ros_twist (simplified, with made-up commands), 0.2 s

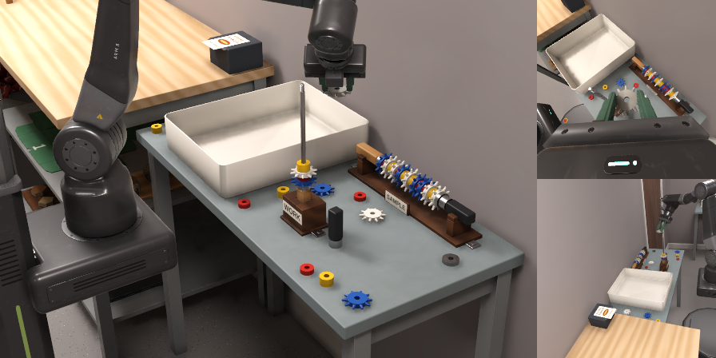R 494 -222 335, 40 52 -75, 79 -61 0, 36. Base. Camera -380 -1478 979, 43 76 -49, 86 -51 -4

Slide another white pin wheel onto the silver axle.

twist: {linear: {x: -0.092, y: 0.155, z: 0.080}, angular: {x: -0.02, y: 0.00, z: 0.06}}
gripper: {position: 0.027}
cmd_vel: {linear: {x: 0.000, y: 0.000}, angular: {z: 0.00}}
